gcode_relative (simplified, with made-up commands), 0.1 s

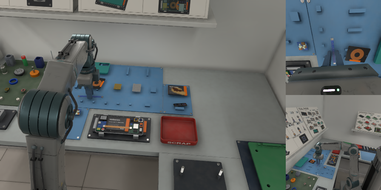R 472 -101 17, 0 0 -100, 99 -11 0, 14. Base. Camera -253 -221 666, 73 -9 -67, -10 -99 3

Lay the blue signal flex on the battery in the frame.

G91 G1 X0.1 Y0.0 Z-1.2
